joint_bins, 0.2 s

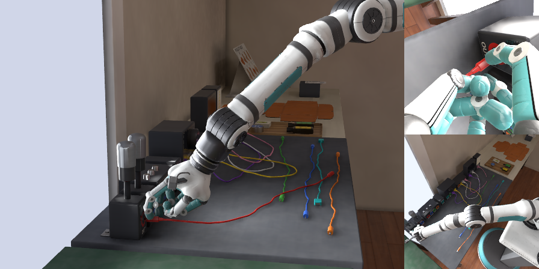R joints -40 86 42 140 -31 -39, 737 453 38, 55 2 -84, 29 -94 17, 26, tips 0 19 123, 33 -3 145, 8 22 145, 17 -11 101, 23 8 78. Torso joints 813. Base. Camera 405 1730 519, 19 -96 -21, -98 -19 0

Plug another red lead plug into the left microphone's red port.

129 125 136 136 135 115 61 128 128 128 123 123 131 132 126 129 128 128 128 128 128 128 128 128 128 128
